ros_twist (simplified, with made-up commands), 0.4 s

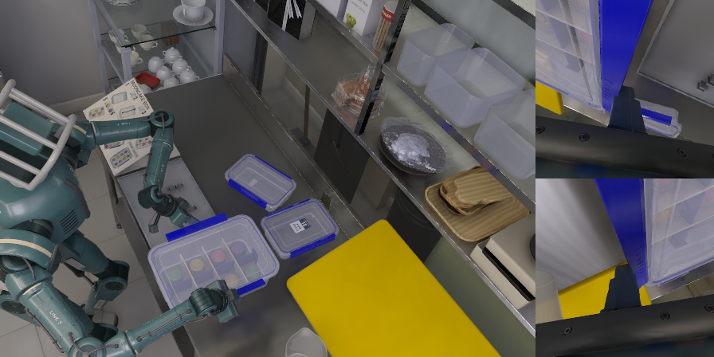R 630 -204 140, 46 45 -77, -46 86 23, 0. L 479 76 131, 64 13 -75, -47 85 -25, 0. Base. Camera 571 -885 1508, 8 65 -76, 99 0 11

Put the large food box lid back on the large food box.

right_twist: {linear: {x: 0.018, y: -0.030, z: 0.023}, angular: {x: 0.03, y: 0.08, z: 0.02}}
right_gripper: {position: 0.000}
left_twist: {linear: {x: -0.013, y: 0.031, z: 0.023}, angular: {x: -0.08, y: 0.01, z: 0.00}}
left_gripper: {position: 0.000}
cmd_vel: {linear: {x: 0.000, y: 0.000}, angular: {z: 0.000}}
